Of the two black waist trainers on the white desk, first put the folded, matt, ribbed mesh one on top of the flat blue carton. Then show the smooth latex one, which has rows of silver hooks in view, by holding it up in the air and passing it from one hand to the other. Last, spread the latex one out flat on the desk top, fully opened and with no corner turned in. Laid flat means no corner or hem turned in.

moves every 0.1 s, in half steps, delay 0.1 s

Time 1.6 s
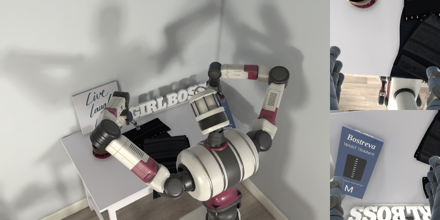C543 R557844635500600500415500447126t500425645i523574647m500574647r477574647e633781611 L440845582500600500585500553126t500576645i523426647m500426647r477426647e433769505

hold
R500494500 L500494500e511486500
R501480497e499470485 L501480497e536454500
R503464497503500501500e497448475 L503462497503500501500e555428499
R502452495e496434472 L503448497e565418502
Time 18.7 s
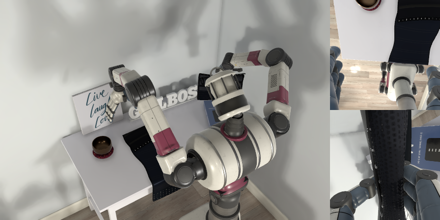C543 R576838688495586550508551414008t500488643i523509646m500513647r477509645e627752606 L440808582500600500585500553126t500576645i523426647m500426647r477426647e471721515

hold
hold
hold
hold
hold
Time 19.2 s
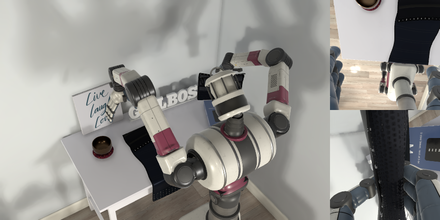C543 R576838688495586550508551414008t500488643i523509646m500513647r477509645e627752606 L440808582500600500585500553126t500576645i523426647m500426647r477426647e471721515

hold
hold
hold
R500504500
R499536498
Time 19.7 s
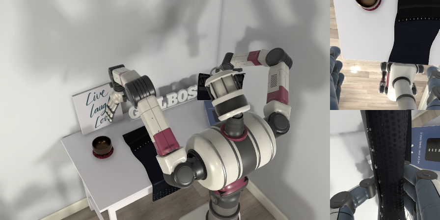C543 R576838688495586550508551414008t500488643i523509646m500513647r477509645e627752606 L440808582500600500585500553126t500576645i523426647m500426647r477426647e471721515

R499572496
R500588494498500501500
R502588489497500499500
R503578478496500499500
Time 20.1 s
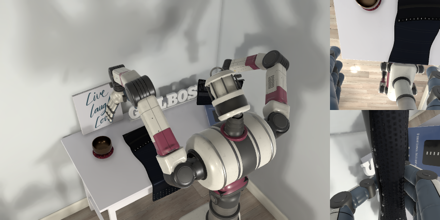C543 R576851688495587550508550414008t500488643i523509646m500513647r477509645e624757609 L440808582500600500585500553126t500576645i523426647m500426647r477426647e471721515

R502568465494500500500
R503560456491500499500
R504554452489500500500
R505552449489500500500
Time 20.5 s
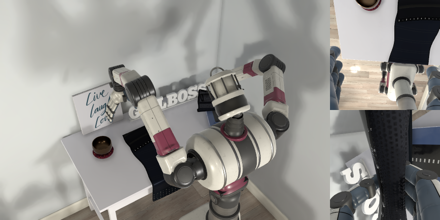C543 R577866681496589545509546411008t500488643i523509646m500513647r477509645e621763610 L440808582500600500585500553126t500576645i523426647m500426647r477426647e471721515

R507550449491500499500e495512504
R505550449489500500500e492510503
R503550450489500500500e493518505
R504552447489500500500
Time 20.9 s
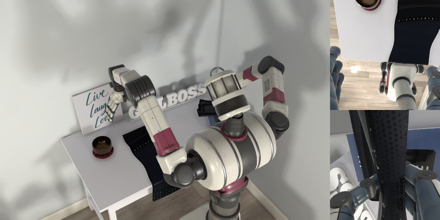C543 R578877670496592539509539408007t500488643i523509646m500514647r477509645e621766611 L440808582500600500585500553126t500576645i523426647m500426647r477426647e471721515

R506546451491500499500
R504528469494500500500
hold
R499502498
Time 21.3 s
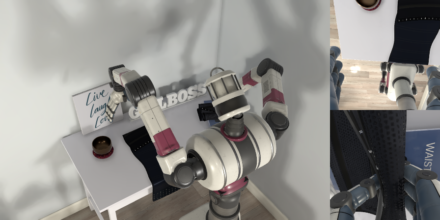C543 R579887661497594533509533406007t500488643i523509646m500514647r477509645e620769612 L440808582500600500585500553126t500576645i523426647m500426647r477426647e471721514

hold
hold
Rt500513493i500494497m500490496r500494497
Rt500496499i500509500m500504499r500509500
Rt500478502i500524501m500517500r500524501
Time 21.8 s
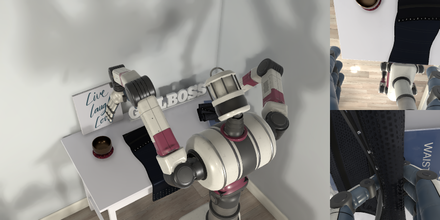C543 R579887661497594533509533406008t500488643i523509646m500514647r477509646e620770612 L440808582500600500585500553126t500576645i523426647m500426647r477426647e471721514

Rt500473502m500517500
Rt500472502i500523500m500520500r500524500
Rt500485501i500516499r500514500
Rt500494500i500507500r500506500
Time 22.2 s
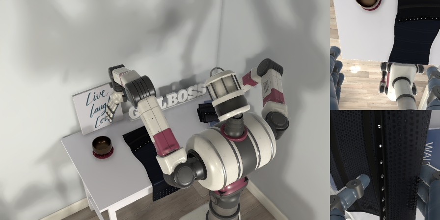C543 R579887661497594533509533406052t500463645i523535647m500533647r477535646e620770612 L440808582500600500585500553126t500576645i523426647m500426647r477426647e471721514

Ri500501500
R500482494i500498500
R500452483
R502432476i500498500r500499500
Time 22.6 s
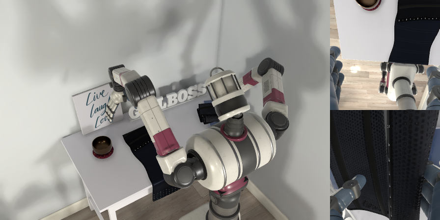C543 R579884660496594533509533406059t500461645i523539647m500538646r477539647e621769611 L440808582500600500585500553126t500576645i523426647m500426647r477426647e471721514

R503428473i500498500
R504428475
R504428475
R503448480
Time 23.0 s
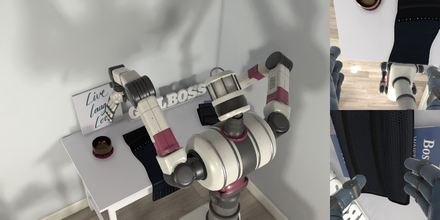C543 R580869654496594533509533406059t500461645i523538647m500538646r477538647e628758608 L440808582501600500585500553126t500576645i523426647m500426647r477426647e471721514

R501478491
R500496500499500498500
hold
R500500500
